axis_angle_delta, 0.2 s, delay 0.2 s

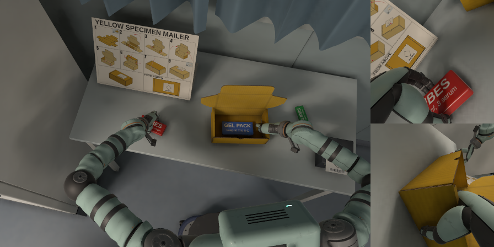R 520 -194 821, 47 -5 -88, 15 99 2, 5, tips 13 30 104, 18 47 105, 4 48 103. L 561 269 815, 0 0 -100, -89 46 0, 45, tips 13 -11 104, 18 -68 105, 3 -70 105. Base. Camera 94 168 2070, 35 -3 -94, -7 -100 0

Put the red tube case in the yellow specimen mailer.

right position: 0.0 0.0 -0.1; rotation: 0.99 -0.02 -0.11 0.1; gripper: 0.0; thumb: 0.4 1.2 -0.4; index: 0.0 -0.5 -0.2; middle: 0.0 -0.5 -0.3
left position: -0.1 -0.6 2.0; gripper: 3.0; thumb: 0.1 -1.7 -0.3; index: 0.0 1.3 -0.2; middle: 0.0 0.6 -0.1
base: 0.0 0.0 0.0
